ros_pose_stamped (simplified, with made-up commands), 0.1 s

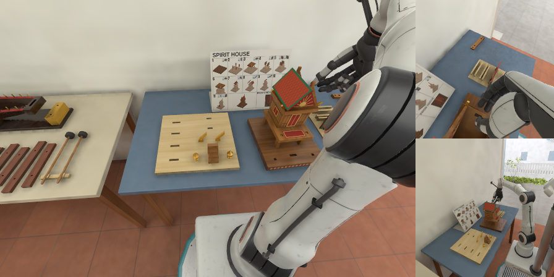R 538 -309 261, 26 47 -84, 7 -88 -47, 22, tips 22 45 177, 34 88 178, 9 88 178, -14 57 94, -31 55 85. Base. Head -4 51. Camera 17 150 615, 63 -4 -78, -7 -100 0
pose: {position: {x: 0.5382, y: -0.3088, z: 0.2607}, orientation: {x: -0.960, y: -0.004, z: -0.136, w: 0.244}}
gripper: {position: 0.0216}
thumb: {thumb_x: 0.0216, thumb_y: 0.0448, thumb_z: 0.1766}
index: {index_x: 0.0339, index_y: 0.0876, index_z: 0.1783}
middle: {middle_x: 0.0091, middle_y: 0.0877, middle_z: 0.1782}
ring: {ring_x: -0.0142, ring_y: 0.0572, ring_z: 0.0938}
little: {little_x: -0.0306, little_y: 0.0553, little_z: 0.0847}
base: {forward: 0.0000, left: 0.0000, turn_left: 0.000}
head: {pan: -0.069, tilt: 0.889}

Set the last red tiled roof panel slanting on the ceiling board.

pose: {position: {x: 0.5372, y: -0.3158, z: 0.2529}, orientation: {x: -0.961, y: 0.001, z: -0.155, w: 0.231}}
gripper: {position: 0.0221}
thumb: {thumb_x: 0.0213, thumb_y: 0.0446, thumb_z: 0.1768}
index: {index_x: 0.0340, index_y: 0.0877, index_z: 0.1785}
middle: {middle_x: 0.0092, middle_y: 0.0879, middle_z: 0.1778}
ring: {ring_x: -0.0142, ring_y: 0.0572, ring_z: 0.0936}
little: {little_x: -0.0303, little_y: 0.0553, little_z: 0.0840}
base: {forward: 0.0000, left: -0.0001, turn_left: 0.000}
